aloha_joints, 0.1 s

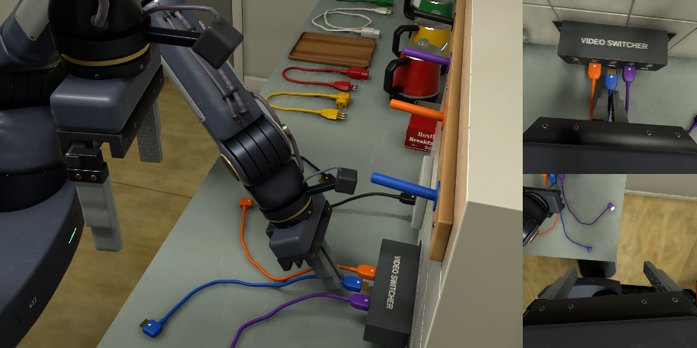R joints -14 9 7 85 -20 93 21, 402 -193 344, 0 0 -100, 0 -100 0, 110. L joints -35 55 -15 89 -38 21 47, 594 -13 61, 49 -9 -87, -17 -98 0, 6. Torso joints 531. Camera 561 -557 648, -10 79 -60, 99 12 0
[-0.604, 0.952, -0.266, 1.548, -0.670, 0.361, 0.815, 0.05, -0.239, 0.150, 0.127, 1.492, -0.345, 1.628, 0.368, 1.00, 0.531]

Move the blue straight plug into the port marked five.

[-0.615, 0.927, -0.248, 1.537, -0.658, 0.405, 0.803, 0.00, -0.239, 0.149, 0.127, 1.492, -0.345, 1.628, 0.368, 1.00, 0.531]
